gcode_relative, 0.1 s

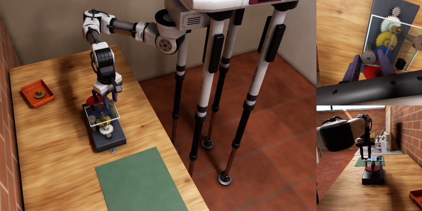R 542 155 982, 1 1 -100, 84 55 1, 38. Base. Camera 592 1016 1850, -20 -66 -73, -96 28 1

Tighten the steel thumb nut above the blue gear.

G91 G1 X0.1 Y0.0 Z0.3 A-0.3 B0.0 C12.8 S38.0
